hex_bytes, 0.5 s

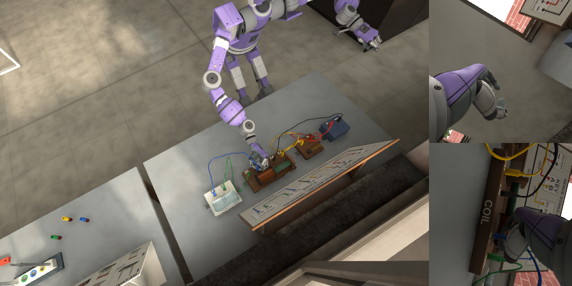R 82 1110 403, -30 46 -84, 93 -6 -37, 0, tips 16 36 106, 19 56 108, 6 45 63, -10 43 56. L 690 915 944, 59 77 -25, -26 47 84, 13, tips 17 -27 106, 17 -68 108, 6 -43 74, -10 -40 66. Base. Camera 1158, -10 88 45, 99 12 0

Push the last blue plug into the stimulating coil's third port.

8777F584A800800800FFF800800800800800800800800800800800800800800800800800800DB2800800800800800800800800800800800800800800800
